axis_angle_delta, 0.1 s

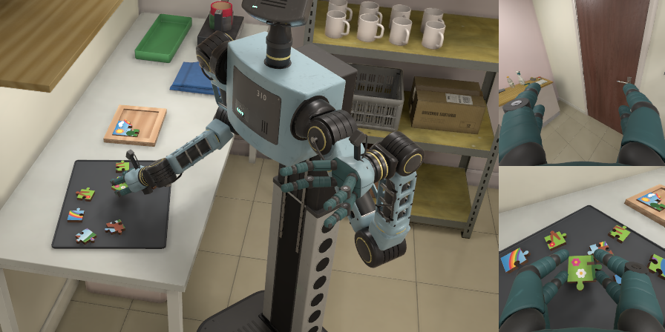R 321 -382 72, 20 -78 -59, -97 -25 0, 34, tips 19 -25 131, 19 25 131, -19 28 132, -19 -29 132. L 361 471 627, 99 -8 -7, -9 -99 -12, 112, tips 19 66 131, 19 -66 131, -19 -66 131, -19 66 131. Base. Camera 1016 1119 1381, -50 -62 -60, -80 60 4

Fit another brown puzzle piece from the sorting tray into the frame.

right position: 0.0 0.0 0.9; rotation: -0.91 0.16 -0.38 0.3; gripper: 3.4; thumb: 0.0 0.0 -0.1; index: 0.0 0.1 0.0; middle: 0.0 -0.6 -0.1; ring: 0.0 0.6 -0.1
left position: 0.0 0.0 0.0; rotation: 0.98 0.05 0.21 0.1
base: 0.0 0.0 0.0
